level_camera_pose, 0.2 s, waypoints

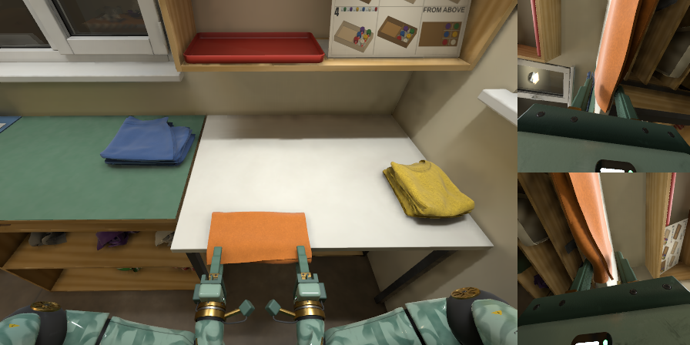R 112 592 261, 0 7 100, -1 -100 7, 40. L -108 593 259, -1 7 100, 0 100 -7, 40. Base. Head 0 46. Camera 1361, 0 72 70, 100 0 0
R528648315500507600499400507040 L473648315499507600500600493040 B500500500 E500500

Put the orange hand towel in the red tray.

R528647314500506600499400506035 L473648314499507600500600493035
